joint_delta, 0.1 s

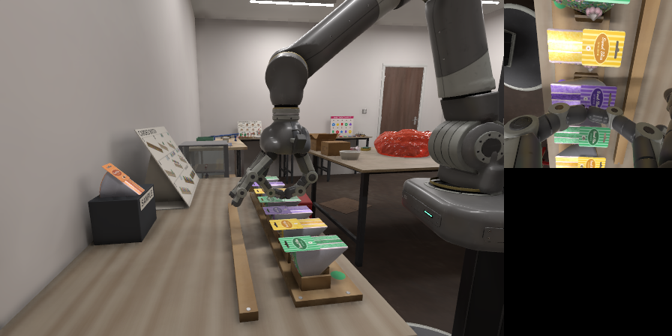R joints -11 9 4 119 -17 60 -19, 486 113 891, 1 0 -100, 95 31 1, 0, tips 0 -13 158, 30 113 165, 0 8 160, -30 115 165. Torso joints 619. Base. Camera 453 682 1071, 18 -96 -19, -98 -18 -1

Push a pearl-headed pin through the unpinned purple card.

R499504500505503489505500t500501499i500501500m500498499r500504496 B500500500
